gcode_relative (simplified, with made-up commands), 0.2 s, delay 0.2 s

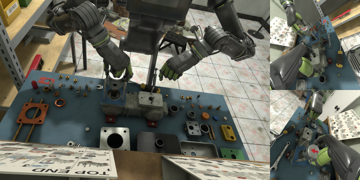R 432 -147 211, 0 0 -100, 27 96 0, 48, tips 15 15 124, 24 78 125, 6 78 125, -10 42 56, -22 42 51. L 371 73 182, 0 0 -100, -31 95 0, 39, tips 15 -10 124, 15 -84 125, 7 -43 74, -10 -40 66, -21 -39 60. Base. Camera 892 -154 662, -66 13 -74, -1 98 18

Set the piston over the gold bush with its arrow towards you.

T1 G91 G1 X-0.7 Y0.9 Z-3.2 A0.0 B0.0 C0.2 S34.0
